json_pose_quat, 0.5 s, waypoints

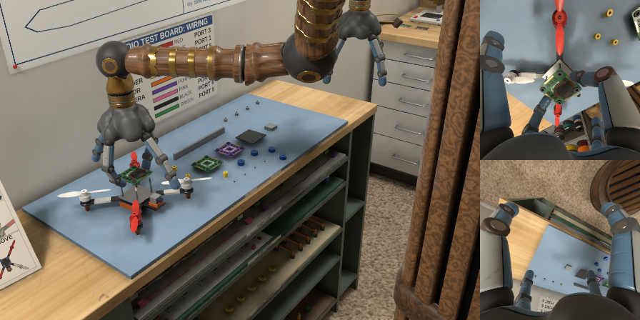R 602 -354 1061, 0 0 -100, 0 100 0, 195, tips 0 -110 179, 109 0 179, 0 109 179, -109 0 179. L 603 371 966, 0 -1 -100, 39 -92 1, 62, tips 0 40 179, 130 0 170, 0 -41 179, -129 0 170. Base. Camera -449 736 1598, 73 -47 -49, -55 -83 -3
{"right": {"position": [0.602, -0.354, 1.061], "rotation": [0.001, 0.000, -1.000, -0.001], "gripper": 0.195, "thumb": [0.000, -0.110, 0.179], "index": [0.109, 0.000, 0.179], "middle": [0.000, 0.109, 0.179], "ring": [-0.109, 0.000, 0.179]}, "left": {"position": [0.603, 0.371, 0.966], "rotation": [0.004, 0.980, 0.201, 0.000], "gripper": 0.062, "thumb": [0.000, 0.040, 0.179], "index": [0.130, 0.000, 0.170], "middle": [0.000, -0.041, 0.179], "ring": [-0.129, 0.000, 0.170]}, "base": [0.000, 0.000, 0.000]}

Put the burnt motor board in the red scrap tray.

{"right": {"position": [0.602, -0.353, 1.061]}, "left": {"position": [0.596, 0.385, 0.980], "rotation": [0.003, 0.990, 0.139, 0.000], "gripper": 0.047, "thumb": [0.000, 0.036, 0.178], "middle": [0.000, -0.035, 0.177], "ring": [-0.130, 0.000, 0.169]}}
